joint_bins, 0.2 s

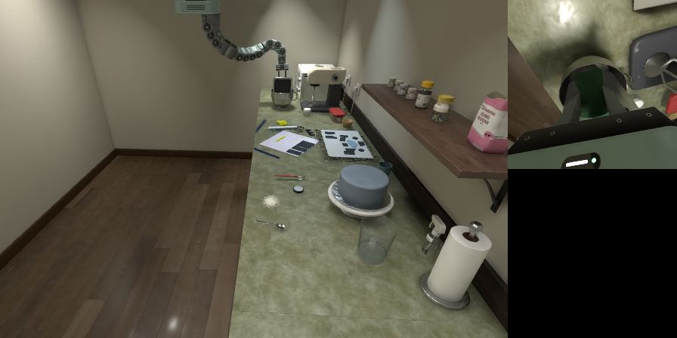R joints 16 18 -26 14 -54 -39 96, 713 51 1125, 6 -34 -94, 100 -1 7, 43. Torso joints 591. Base. Camera 586 -2578 1727, -4 86 -50, 100 5 0

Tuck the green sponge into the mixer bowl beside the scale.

145 131 126 118 149 133 144 97 130 128 128 128
